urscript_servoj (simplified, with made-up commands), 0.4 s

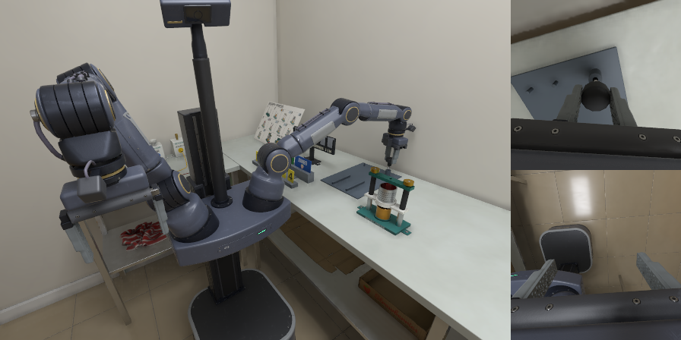R joints 18 -2 17 92 -20 89 0, 364 -314 315, 0 0 -100, 0 -100 0, 110. L joints 75 46 -9 34 3 81 -11, 172 807 91, 0 0 -100, 94 -34 0, 36. Torso joints 523. Base. Camera 764 -275 588, -79 44 -43, 51 86 -6
right: servoj([0.3095, -0.0263, 0.2994, 1.6080, -0.3408, 1.5570, -0.0050])
right: rq_move(0)
left: servoj([1.3142, 0.7974, -0.1604, 0.5945, 0.0560, 1.4097, -0.1867])
left: rq_move(171)
set_torso([0.523])
set_base([0.000, 0.000, 0.0000])

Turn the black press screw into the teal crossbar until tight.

left: servoj([1.1401, 0.5343, -0.2427, 0.8912, 0.0384, 1.3862, 0.2505])
left: rq_move(178)
